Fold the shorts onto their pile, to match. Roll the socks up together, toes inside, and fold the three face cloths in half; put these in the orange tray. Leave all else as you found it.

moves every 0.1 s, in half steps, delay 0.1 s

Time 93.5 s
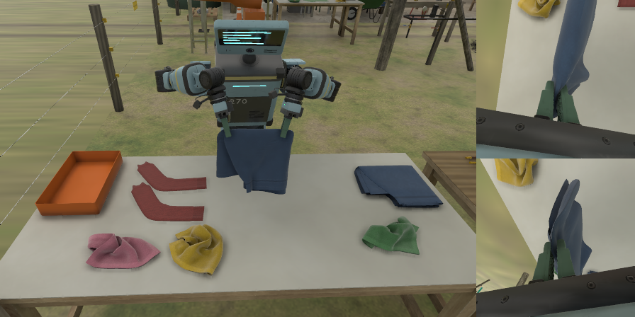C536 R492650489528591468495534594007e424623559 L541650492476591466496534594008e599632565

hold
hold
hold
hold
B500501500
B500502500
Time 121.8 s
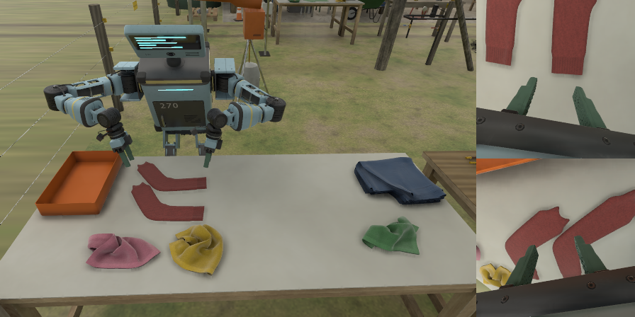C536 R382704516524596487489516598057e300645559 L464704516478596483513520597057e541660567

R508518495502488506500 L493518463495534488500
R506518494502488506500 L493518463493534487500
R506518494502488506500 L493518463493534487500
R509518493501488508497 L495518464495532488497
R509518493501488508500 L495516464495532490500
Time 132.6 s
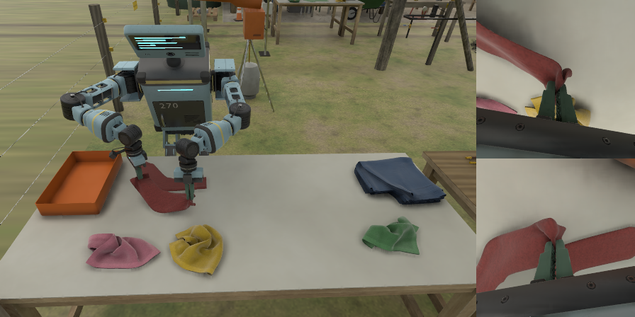C536 R392714510500600500443500582004e323645543 L451714477500597474600500498005e505656547

R494472552 L498472558
R492472552 L500472558
R492474552 L498472556
R486486551500496500500 L492486558500496500500
R480502551500494500500 L488500559500492500500
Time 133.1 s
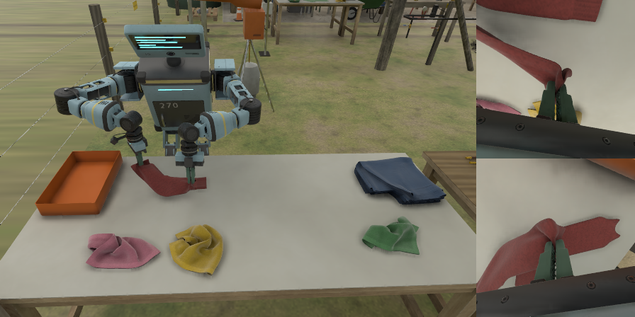C536 R390707523500600500443500582004e318642546 L450707491500597474600500499005e514653550

R476508548502492500500 L486508559500492500500
R478510549502492500500e477498516 L486510557502492500500
R478510551500492500500 L486510559502490500500
R479508547500494500500 L486508555500490500500
R486504527 L492504533
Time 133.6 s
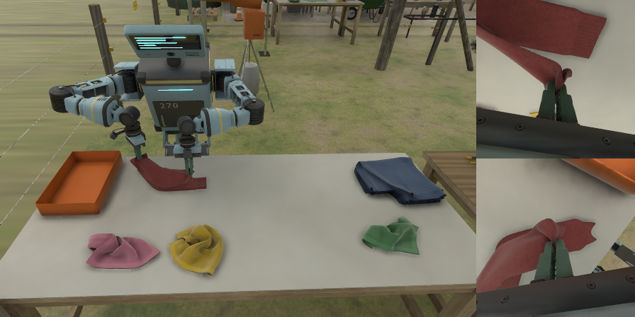C536 R384709538501600500437501577004e308642552 L446709509502596474600500508005e518654551

R495502508502498502500
L500502500
hold
hold
hold
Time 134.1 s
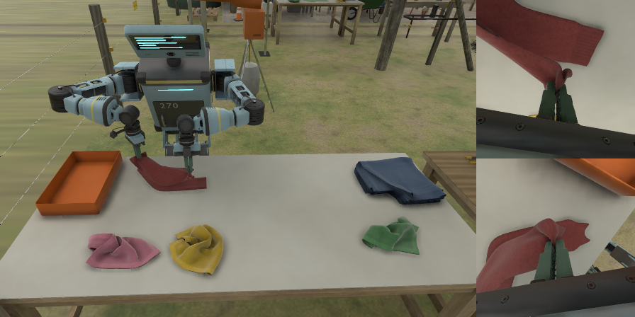C536 R383710539500600500436499577004e308642552 L446709511502597474600500508005e518654551

hold
hold
hold
R493504485 L491504485
R486510471 L484510471
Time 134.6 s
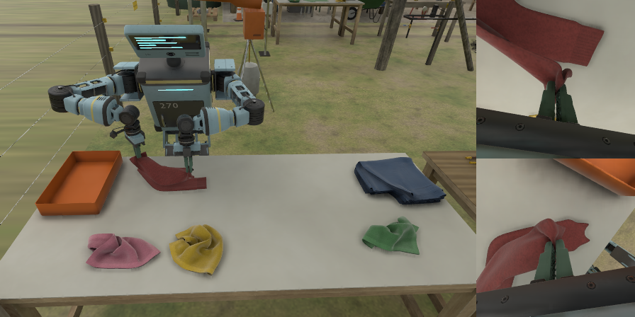C536 R383710538500600500436500577004e308642552 L445709510502597474600500508005e517655551

R483512463 L478512466
R484514467 L480512471
R495518490 L493518489
R505526512 L507526513
R510528523498500500500 L510528523
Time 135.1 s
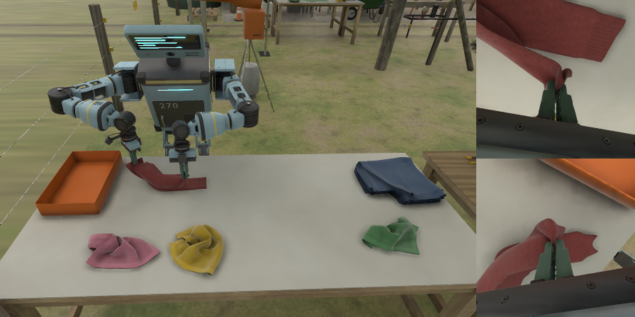C536 R380714532500600501436499577004e307644553 L442713505503597474600500508005e512656549

R512528523 L510528523
R512528523 L510528523
R510530523e511512493 L510528523
R510530523e509508493 L512530523
R510528523 L510528523
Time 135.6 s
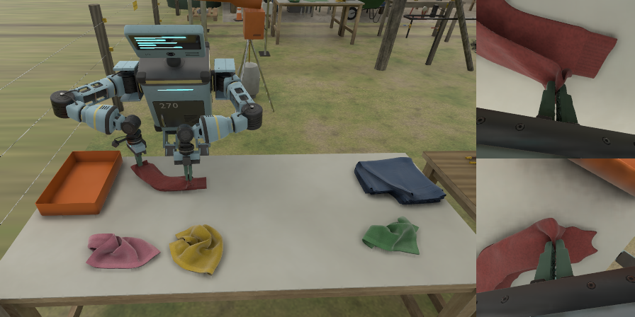C536 R383722539500600500436500577004e309648551 L445721511502597474600500508005e516660551

R508526523 L508524523
R509522521 L511522521
R511522521 L511522521e512504507
R511522521 L509520521
R509524521 L509520519
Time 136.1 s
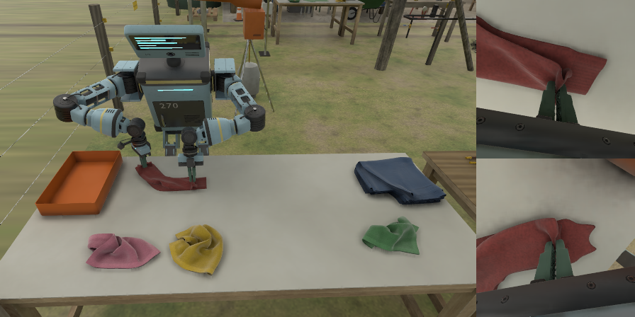C536 R386729545500600500436500577004e312653549 L448728518502597474600500508005e520664554

R509522519 L509522519
R505512510 L505512512
R502504504
L500500500
hold
hold
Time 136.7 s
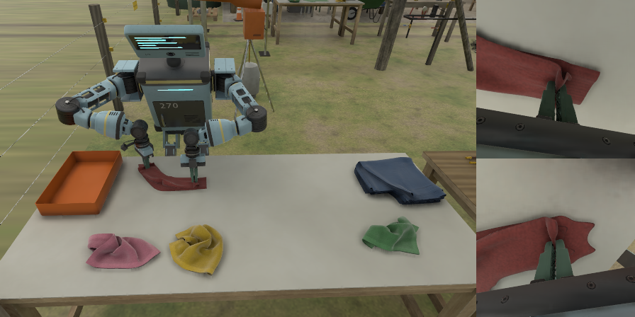C536 R387732548500600500436500577004e313655549 L449731520502597474600500508005e522665555

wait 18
R504506502 L500504500
R506510504500500500505 L500508500500500500504
R502508506 L504508500
R498502506500500500510 L506502500500500500510
R496502506 L508500501
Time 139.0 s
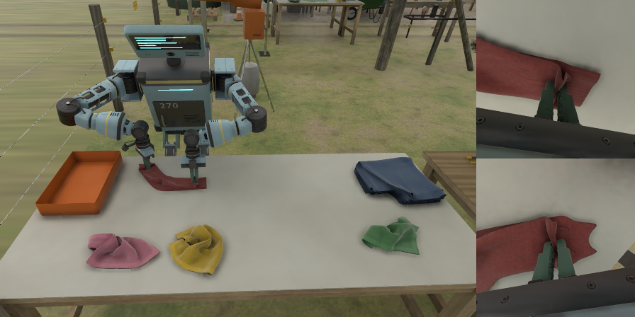C536 R388733549500600499436500577014e314656548 L449732520502597474600500508014e522666555

R496502506502500500507 L508500501500500500507
R496502506 L508500501
R496502506500500500507 L506500500500500500508
R494502506 L506500500
R494502506500500500508 L508500501500500500508
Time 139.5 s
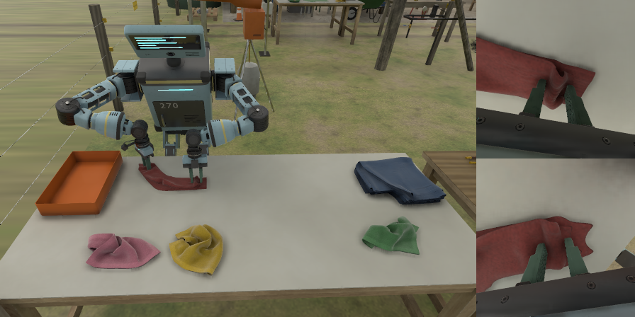C536 R387733550500600500436500577029e313656549 L451732520502597474600500508031e524666556

R496502506 L508500501
R496500506500500500507 L506500500500500500507
R496502506 L508500501
R496502504 L508500501
hold
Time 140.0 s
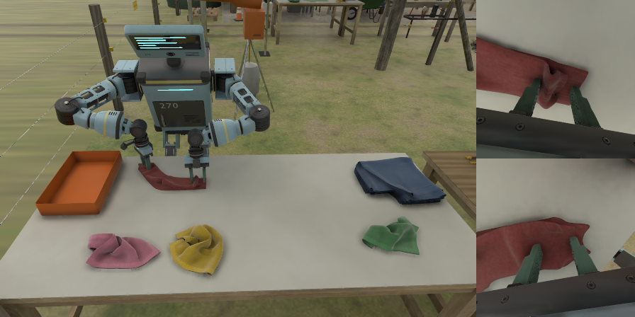C536 R386734551500600500436500577044e311656550 L453732521502597474600500508046e525665557

hold
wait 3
L500470500500500500503
L500440500500500500504
L500428500
L500434500
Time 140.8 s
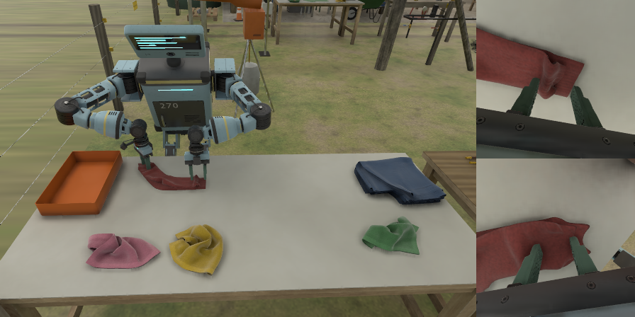C536 R385733552500600500436500577044e311656550 L454724521502597474600500508050e527660557

L500460500
L500488500
hold
hold
R500506502
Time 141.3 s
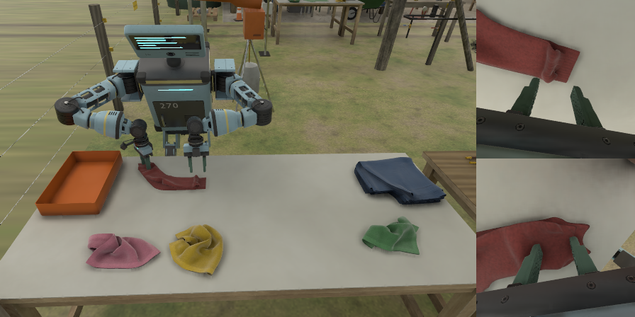C536 R385734552500600500436500577044e311656550 L454716521502597474600500508050e527658556

R500508502
R498508502
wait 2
R500508500502500500495
R502508498502500500490
R502508496
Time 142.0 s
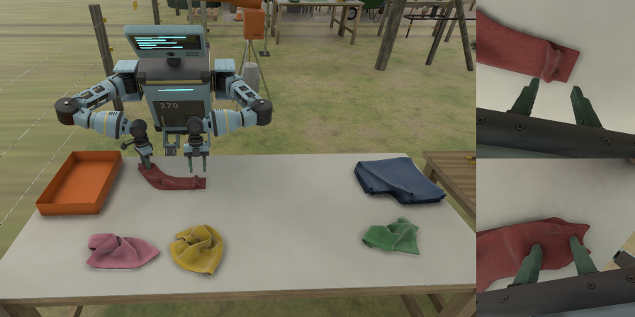C536 R385734552500600500436500577043e311656550 L454717521502597474600500508050e527658556

R502508496500500500495
R502508496
R502508496500500500495
R504508494
R504508494500500500494
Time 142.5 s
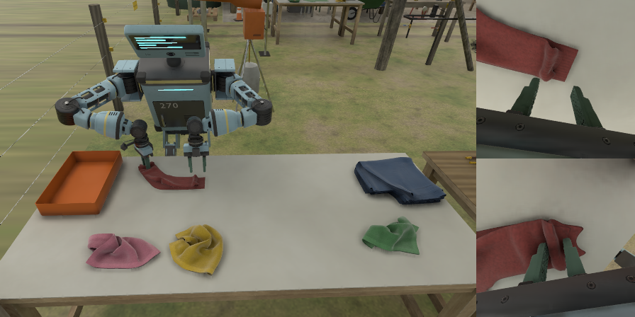C536 R386734551500600500436500577024e312656550 L454717521502597474600500508050e527658556

hold
R502508496500500500495
R502508494
R502508494500500500493
R502508496500500500493
